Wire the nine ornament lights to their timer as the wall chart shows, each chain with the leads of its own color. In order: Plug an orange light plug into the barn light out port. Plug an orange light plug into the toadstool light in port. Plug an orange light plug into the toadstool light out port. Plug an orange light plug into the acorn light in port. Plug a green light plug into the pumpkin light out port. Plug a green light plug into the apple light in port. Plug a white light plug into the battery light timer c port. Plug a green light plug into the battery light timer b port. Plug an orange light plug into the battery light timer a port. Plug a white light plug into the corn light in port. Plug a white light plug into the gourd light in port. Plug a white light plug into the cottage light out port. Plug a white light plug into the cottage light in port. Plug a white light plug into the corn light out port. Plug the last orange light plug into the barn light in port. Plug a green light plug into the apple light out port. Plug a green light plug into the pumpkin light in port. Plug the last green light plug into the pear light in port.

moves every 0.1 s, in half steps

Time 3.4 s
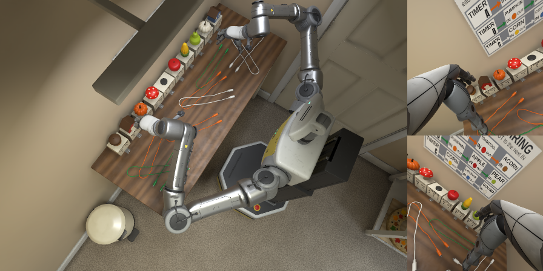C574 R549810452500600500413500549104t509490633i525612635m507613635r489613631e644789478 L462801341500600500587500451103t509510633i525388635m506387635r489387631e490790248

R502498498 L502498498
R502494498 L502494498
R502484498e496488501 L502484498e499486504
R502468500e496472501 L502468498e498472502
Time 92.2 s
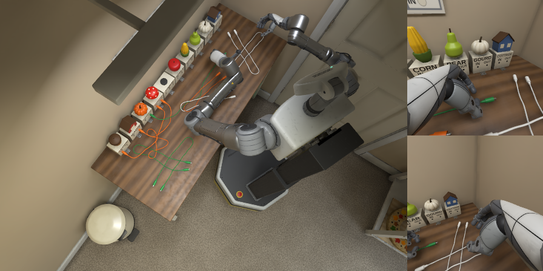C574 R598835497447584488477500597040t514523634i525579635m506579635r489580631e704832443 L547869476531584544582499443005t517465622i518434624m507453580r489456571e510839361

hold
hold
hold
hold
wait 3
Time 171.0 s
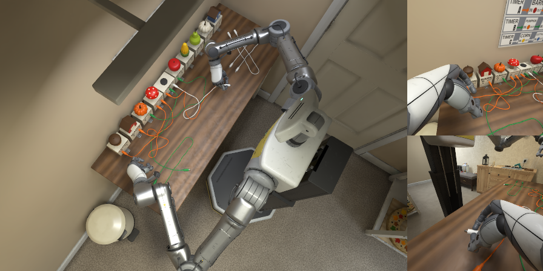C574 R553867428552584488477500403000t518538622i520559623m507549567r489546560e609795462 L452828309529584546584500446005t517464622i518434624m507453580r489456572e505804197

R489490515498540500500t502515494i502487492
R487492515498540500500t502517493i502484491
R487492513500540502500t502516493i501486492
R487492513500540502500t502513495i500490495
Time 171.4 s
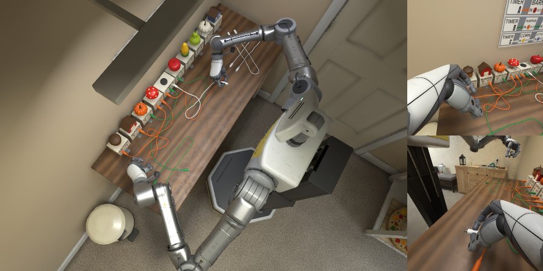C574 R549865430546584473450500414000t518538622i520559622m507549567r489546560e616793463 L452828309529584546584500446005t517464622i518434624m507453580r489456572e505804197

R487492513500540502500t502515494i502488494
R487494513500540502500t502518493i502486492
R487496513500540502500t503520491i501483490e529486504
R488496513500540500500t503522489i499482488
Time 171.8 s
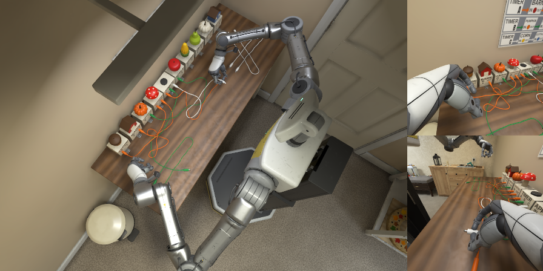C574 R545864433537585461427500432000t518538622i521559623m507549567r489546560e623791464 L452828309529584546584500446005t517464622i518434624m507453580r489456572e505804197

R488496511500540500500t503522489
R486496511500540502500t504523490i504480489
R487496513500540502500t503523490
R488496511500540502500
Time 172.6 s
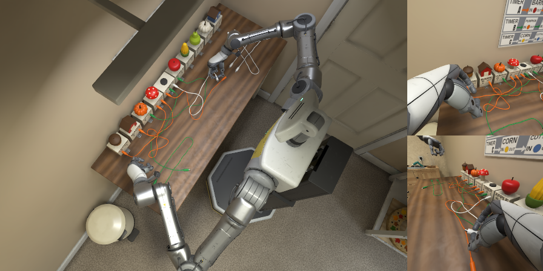C574 R538863437511585449402500479000t518538622i520559623m507549567r489546560e636785464 L452828309529584546584500446005t517464622i518434624m507453580r489456572e505805198

R488500511500540500500
R488500511502540500500
R488502511502540502500
R486500509502540502500
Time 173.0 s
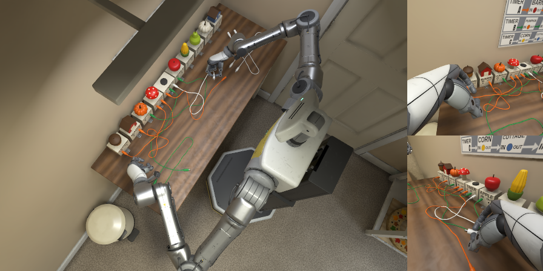C574 R534864440494585448401501512000t518539622i520559623m507549567r489546560e639779464 L452828309529584546584500446005t517464622i518434624m507453580r489456572e505804198

R487500505500540502500e527522492
R486500503500538502500e543568480
R489502505500540502500
R488502509500542502500
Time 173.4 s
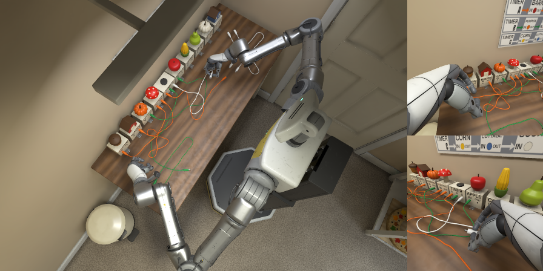C574 R530864441480585452408501539000t518539622i520559623m507549567r489546560e646789461 L452828309529584546584500446005t517464622i518434624m507453580r489456572e505805197

R486502509502542502500
R484502510502542502500
R486504509502542502500
R486504509502540500500
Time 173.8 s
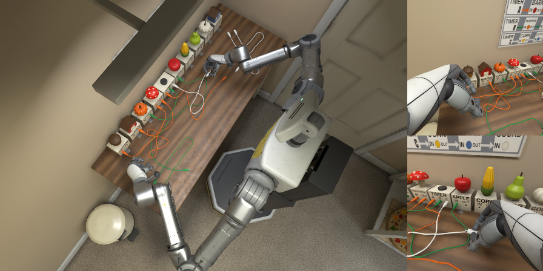C574 R526864444467585460423500564000t518539622i520559623m507549567r489546560e651807454 L452828309529584546584500446005t517464622i518434624m507453580r489456572e505805198

R486504509502542500500
R485504507502542500500
R485504507502542500500
R483502508502540500500
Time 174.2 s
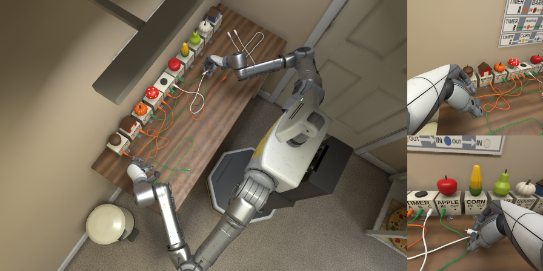C574 R522865446457586471445500583000t518539622i520559623m507549567r489546560e648822446 L452828309529584546584500446005t517464622i518434624m507453580r489456572e505805198

R483504508502540500500e462558467
R485504505502540500500e456554467
R485504505502542500500e451554466
R483504508502542498500
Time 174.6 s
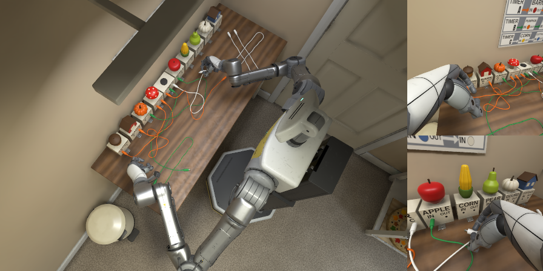C574 R519866449451586485471500596000t518539622i520559623m507549567r489546560e641833439 L452828309529584546584500446005t517464622i518434624m507453580r489456572e505804198

R483506508502542498500
R483506506502540498500
R483506506502540498500
R483504506502540500500
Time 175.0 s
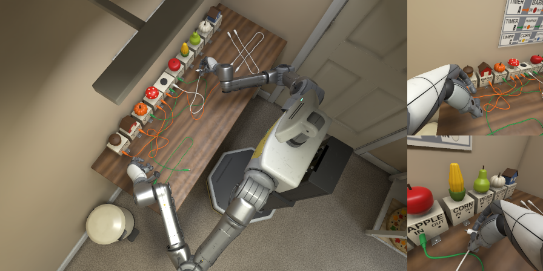C574 R515867451449586499499501600000t518539622i520559623m507549567r489546560e629842432 L452828309529584546584500446005t517464622i518434624m507453580r489456572e505804198

R483504506502542500500e432526470
R483504508500542498500
R483506508500540498500
R483506508502540498500
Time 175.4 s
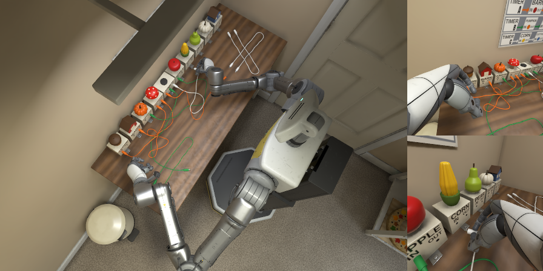C574 R511869453451586513528501596000t518539622i520559623m507549567r489546560e616847426 L452828309529584546584500446005t517464622i518434624m507453580r489456572e505804198

R483506506502542498500
R483506506500540498500e424504472
R483506508500532498500e436498479
R486506509502524498500t504521490i503482490e450496486
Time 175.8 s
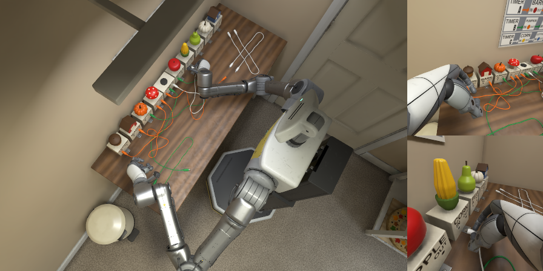C574 R507870455457587525551501586000t518539622i520559623m507549567r489546560e602849420 L452828309529584546584500446005t517464622i518434624m507453580r489456572e505804198

R493504506502514500500t504519491i503484491
Rt503513494i501489495m500500499r500501499
R502498500t503511496i501492497r500501500
Rt503511495m500501500
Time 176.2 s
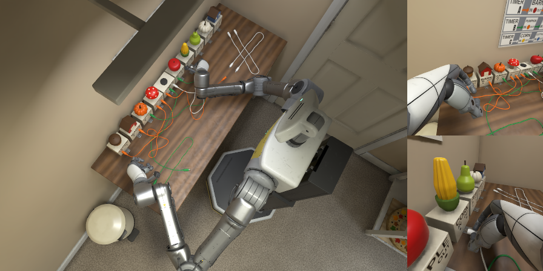C574 R506870456458586528554500584000t518538622i519560624m507549566r489547560e599848418 L452828309529584546584500446005t517464622i518434624m507453580r489456572e505804198

Rt503511496i502491496m500500501
R495500503500502500500
R489500506500506502500
R490500508
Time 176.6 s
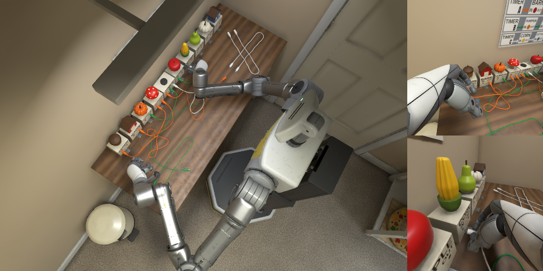C574 R505871456458586529556500583000t518538622i520560624m507549567r489547560e597848418 L452828309529584546584500446005t517464622i518434624m507453580r489456572e505804198

R492498508
R493498506
R497498505
R497498505t503513494i501488493r500499500
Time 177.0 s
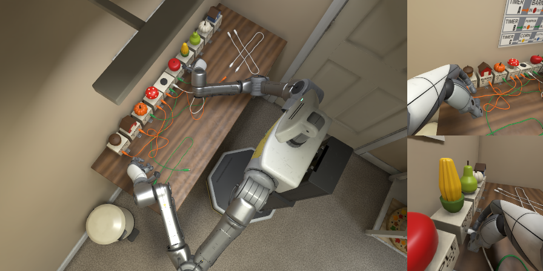C574 R503871457458586529557500582000t518539622i520560624m507549567r489547560e595848418 L452828309529584546584500446005t517464622i518434624m507453580r489456572e505804198

R495500505t503515493i502486492
R495500503t504518492i503484491
R495500505t504520491i504483490
R495500505t504522489i504481488
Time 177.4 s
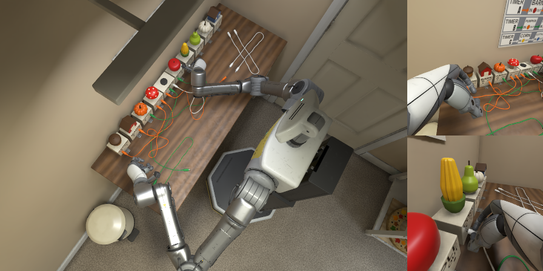C574 R503871458458586529557500582000t518538622i519559624m507549567r489546560e594847418 L452828309529584546584500446005t517464622i518434624m507453580r489456572e505804198

Rt504523489i503480487
R495498505
R493498506
R491498506
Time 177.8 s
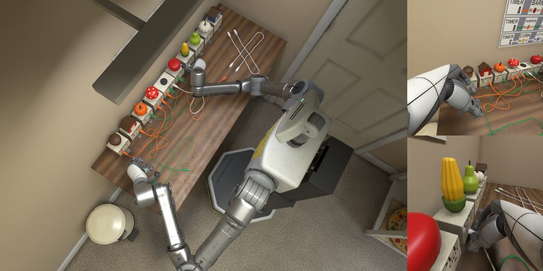C574 R502871458458586529557500582000t518539622i520559623m507549567r489546560e594847418 L452828309529584546584500446005t517464622i518434624m507453580r489456572e505804198

R491498506
R490498508
hold
R495498505
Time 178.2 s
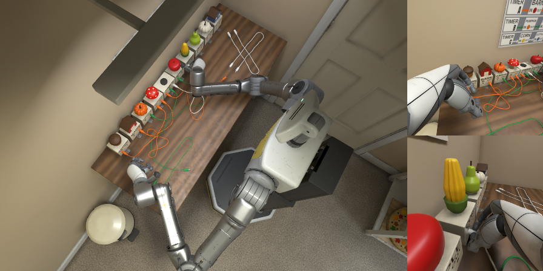C574 R502871459458586529557500582000t518538622i520559623m507549567r489546560e593847418 L452828309529584546584500446005t517464622i518434624m507453580r489456572e505804198

hold
R498500502
R502500500
hold
R502500500
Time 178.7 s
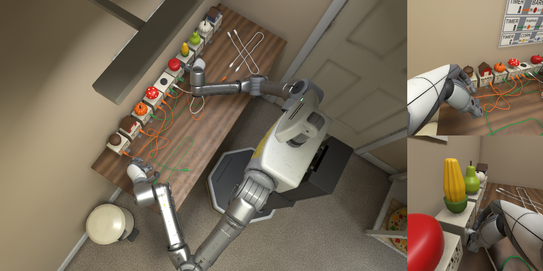C574 R502871459458586529557500582000t518538622i520559623m507549567r489546560e593847418 L452828309529584546584500446005t517464622i518434624m507453580r489456572e505804198

hold
hold
Rt504518492i503485491
Rt501506498i500494498
Rt500499500i501500500
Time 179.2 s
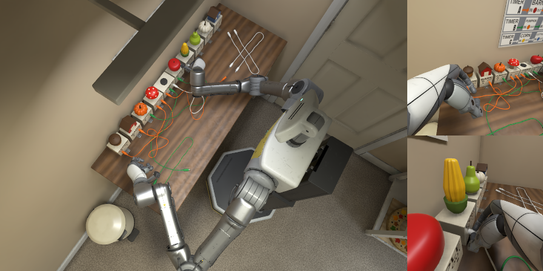C574 R502870458458586529557500582000t518538622i519559624m507549567r489546560e593847418 L452828309529584546584500446005t517464622i518434624m507453580r489456572e505804198

Ri501501500
Rt500499500
Rt500499500i500501500
Rt500497500i500503500
Rt499493500i499509500m500499504r500499503
Rt498490500i497514500m500498507r500499505
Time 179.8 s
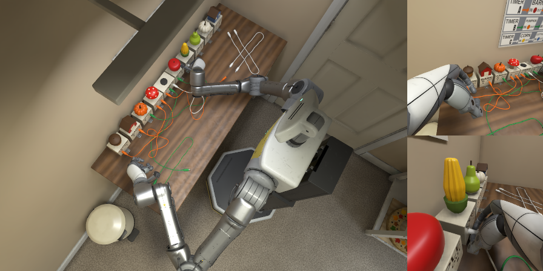C574 R502871458458586529557500582005t517535622i520563623m507549568r489546560e593847418 L452828309529584546584500446005t517464622i518434624m507453580r489456572e505804198

Rt498489500i497512500m500498508r500499507
Rt498491500i498509500m500500507r500499506
Rt499496500m500500505r500499505
Ri500502500r500499504
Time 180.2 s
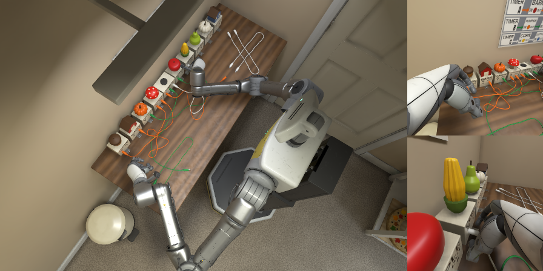C574 R502871458458586529557500582024t515522622i517579624m507547578r489544569e593847418 L452828309529584546584500446005t517464622i518434624m507453580r489456572e505804198

Rm500500502
hold
hold
R504496499
R506486499
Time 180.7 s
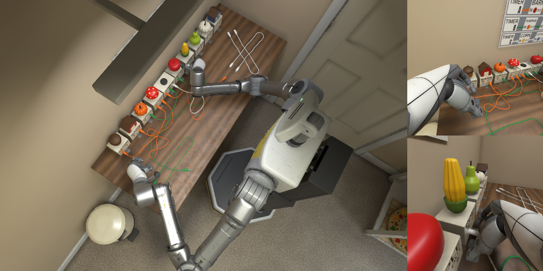C574 R502871458458586529557500582024t515522622i517579624m507547580r489544571e593847418 L452828309529584546584500446005t517464622i518434624m507453580r489456572e505804198

R510474498
R525466501500504500500e506496511
R542464505500508500500
R560468522500512500500
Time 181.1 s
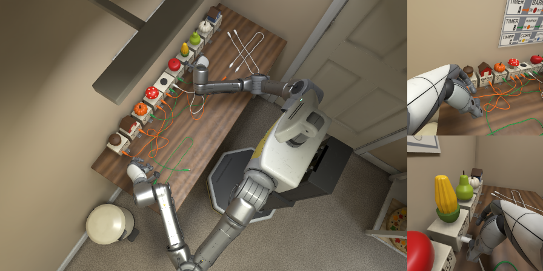C574 R508863459459586530559500580024t515522622i517579624m507547580r489544571e596847420 L452828309530584546584500446005t517464622i518434624m507453580r489456572e505804198

R574474539500516502500
R579480552500518502500e546498521
R580486558500518500500e546494525
R579490562502518500500e546494523
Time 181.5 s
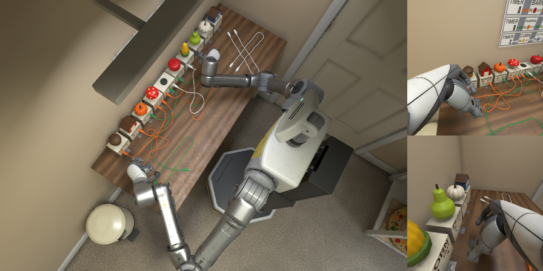C574 R524860470462585535569501573024t515522622i517579624m507547580r489544571e605847423 L452828309529584546584500446005t517464622i518434624m507453580r489456572e505804198

R580494564502518500500e545496517
R578498567502518500500e543494517
R576500567502518500500e541492518
R574504568500518502500e538492516
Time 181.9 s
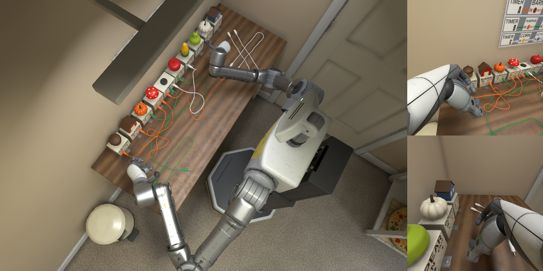C574 R540860485467585541578500563024t515522622i517579624m507547580r489544571e615846427 L452828309529584546584500446005t517464622i518434624m507453580r489456572e505804198

R573506570500518502500e536490515
R573510570502520500500e534490515
R571514570502518500500e530490514
R568518569502518500500e525490513
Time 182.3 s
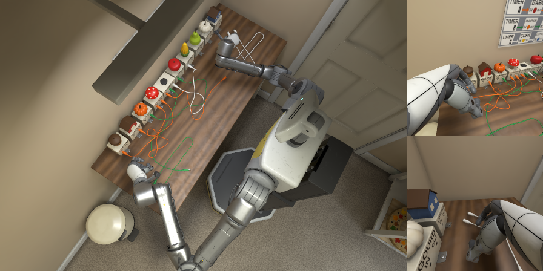C574 R554862500472585545585501552024t515522622i517579624m507547580r489544571e623844430 L452828309529584546584500446005t517464622i518434624m507453580r489456572e505805198

R562520566502518502500e519490510
R551524556502518502500e506492509
R536526543502518500500e495496505
R521526528502514500500e486498503
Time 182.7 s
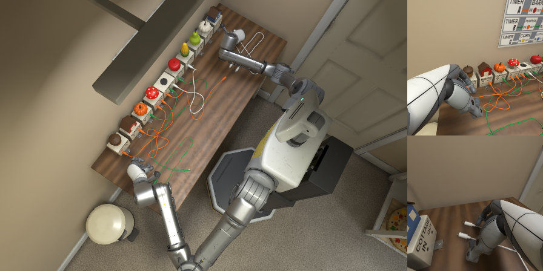C574 R564868512478584549591500541024t515522622i517579624m507547580r489544571e625842432 L452828309529584546584500446005t517464622i518434624m507453580r489456572e505804198

R510522516502510500500
R506512507
hold
hold
hold
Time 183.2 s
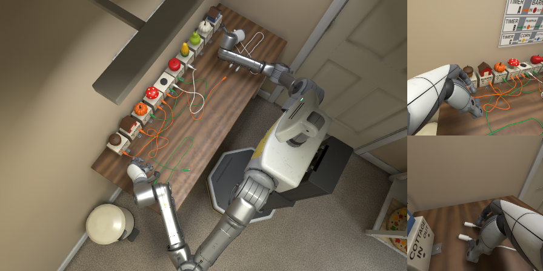C574 R564870513479584550592500538024t515522622i517579624m507547580r489544571e624842432 L452828309529584546584500446005t517464622i518434624m507453580r489456572e505804198

hold
hold
R500500500
hold
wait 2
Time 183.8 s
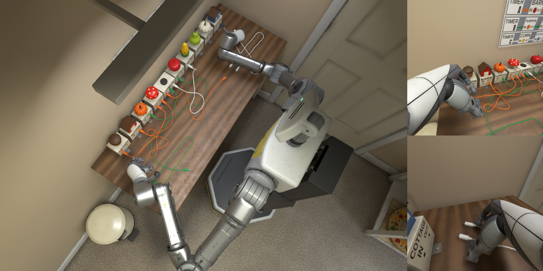C574 R564870513479584550592500538024t515522622i517579624m507547580r489544571e624842432 L452828309529584546584500446005t517464622i518434624m507453580r489456572e505804198

R486512511500498500500t500503500i500496500
R472526522500494500500t501505500i501495500
R475532524i501495500
R487530517t501504500i501495500
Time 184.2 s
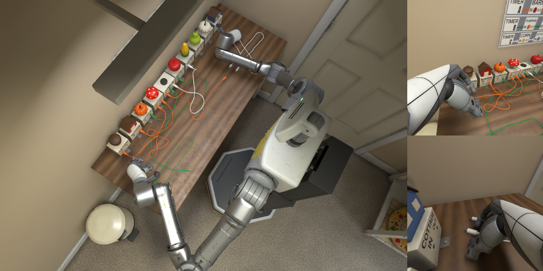C574 R560876517478584550591500541017t516527622i518574624m507547580r489544571e619842433 L452828309529584546584500446005t517464622i518434624m507453580r489456572e505804198

R498520509t501504500i500495500
R502510502t501504500i500495500
Rt500504500i500495500
R502504500t501504500i501495500
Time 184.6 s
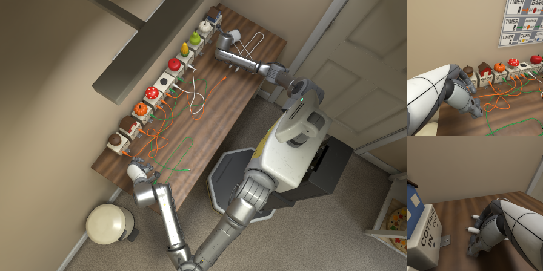C574 R559878518478584550591500541009t517532622i518567623m507547580r489544571e618842432 L452828309529584546584500446005t517464622i518434624m507453580r489456572e505804198

Rt501504500i501495500
Ri500495501
Rt500503501i500496501
Rt500503501i500495500
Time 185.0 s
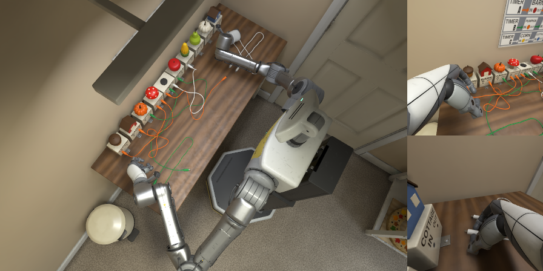C574 R559878518478584550591500541003t517536622i519562624m507547580r489544571e618842432 L452828309529584546584500446005t517464622i518434624m507453580r489456572e505804198

Rt501504501i501495500
Rt500503499i500496498
Rt501512495i502488493m500500497r500500498
Rt502520491i504481487r500500497
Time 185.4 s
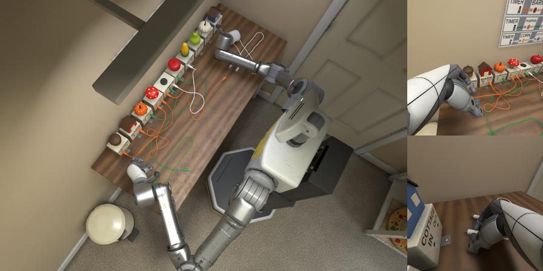C574 R559878518478584550591500541000t518537621i519559623m507547578r489544570e618842432 L452828309529584546584500446005t517464622i518434624m507453580r489456572e505804198

Rt502522490i504479486m500500496r500500497
R502490500t502522491i504480488m500500497r500500497
R502478500500498500500t502522491m500500497r500500497
R502468498500494500500t502520492i503483490m500500497r500500497e513490512
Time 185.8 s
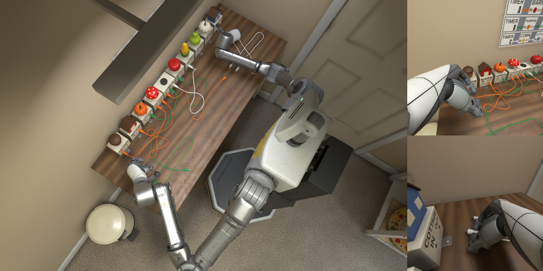C574 R559875518477584549591500542000t518538622i520559623m507547574r489544566e619842433 L452828309529584546584500446005t517464622i518434624m507453580r489456572e505804198

R501462494498490500500t501515495i502488494m500500497r500501497
R496454480498482500500t500509497i501492497m500500497r500501497
R486450466498476500500t501509497i501492496m500500497r500501497
R480460453498474498500t501511496i500490495m500500497r500501497
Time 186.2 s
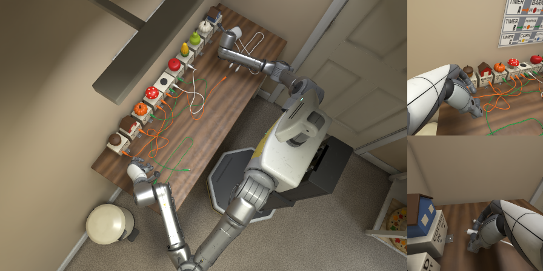C574 R557866513471584545584500554000t518538622i520559624m507547570r489545562e624841434 L452828309529584546584500446005t517464622i518434624m507453580r489456572e505804198

R472474445498474498500t501513495i502488493m500501498
R463490443498474498500t502516494i503486492m500501498r500501499e511506494
R455500446498474498500t502518492i504484490m500501499e505504495
R449510456498474498500t502520491i504482488m500501499e495504495
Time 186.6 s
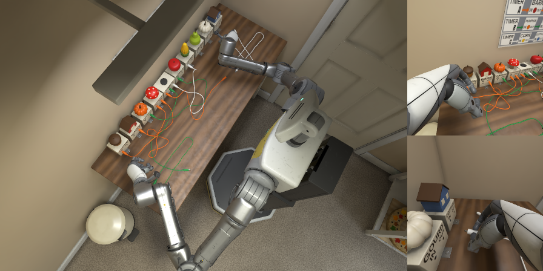C574 R550864502465585539574500567000t518538622i519559623m507548568r489546560e627842433 L452828309529584546584500446005t517464622i518434624m507453580r489456572e505804198

R445518465498474500500t502519492i504483490e489504496
R447522481498474500500t501513495i502488494m500501499r500501499
R450522497498474498500t501513495i502489494
R461518509498478498500t502515494i503486493
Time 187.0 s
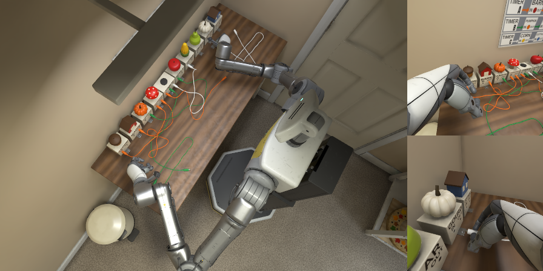C574 R537869497460587529559500581000t518538622i519559623m507549567r489547560e624842433 L452828309529584546584500446005t517464622i518434624m507453580r489456572e505804198

R474512512500484500500t502518493i504484491
R488504509t502520491i504482489m500499501
R499500504t502522490i504480487
Rt501517493i503485491
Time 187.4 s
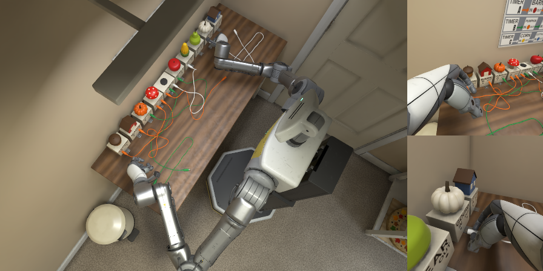C574 R534871498458587527555500584000t518538622i519559623m507548568r489547559e623841434 L452828309529584546584500446005t517464622i518434624m507453580r489456572e505804198

Rt501512496i502490495m500501499
Rt501509496i501492496
Rt501510496
Rt501510496
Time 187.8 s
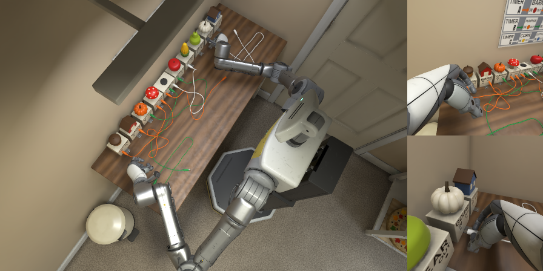C574 R534871499458586528555500584000t518538622i520559623m507549567r489547559e623841434 L452828309529584546584500446005t517464622i518434624m507453580r489456572e505804198

hold
R498500502500502502500
R493500506503506503500
R489500506503506503500
R491500506
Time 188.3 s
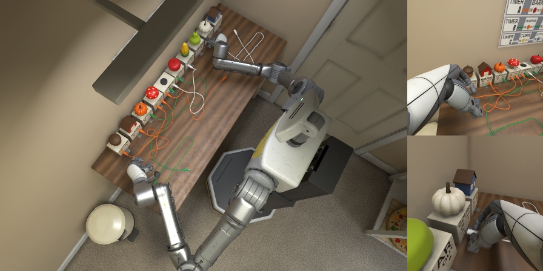C574 R533871499457586530557500582000t518538622i520559623m507549567r489547559e621842433 L452828309529584546584500446005t517464622i518434624m507453580r489456572e505804198

R495498505
R497498503
R497498503t501510496i501491495m500499501r500499501
R495498503t501513495i501488494
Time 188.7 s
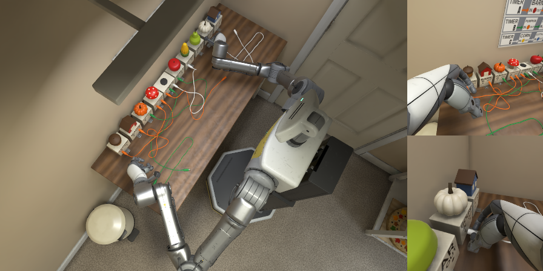C574 R531871500457585530557500582000t518538622i520559623m507549567r489547560e620841433 L452828309529584546584500446005t517464622i518434624m507453580r489456572e505804198

R495498503t502516494i502486493
R495498503t502518492i503484491
R495500503t503520491i504482489
R495500503t503522490i504480488
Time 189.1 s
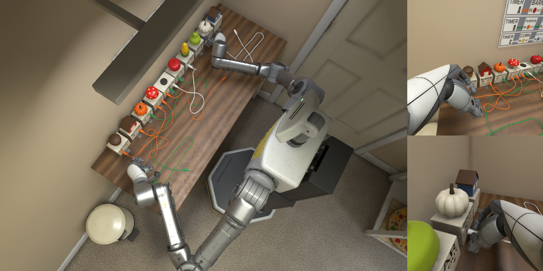C574 R531871501457585530557500582000t518538621i520559623m507548568r489546560e619841433 L452828309529584546584500446005t517464622i518434624m507453580r489456572e505804198

R493498504t503522490i503481488
R493498506t503523490i504481489
Rt503522490
R493500506t503522490
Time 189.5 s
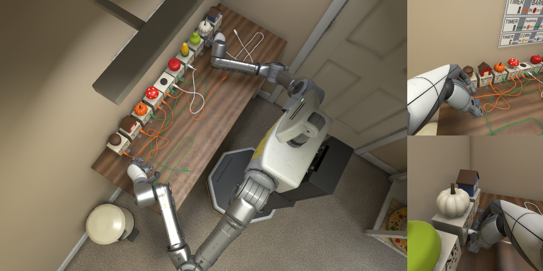C574 R530871501457585530557500582000t518538621i519559623m507548568r489546560e618841433 L452828309529584546584500446005t517464622i518434624m507453580r489456572e505804198

R492500508t503522490
Rt503523490
R491498506t503523490
Rt503523490
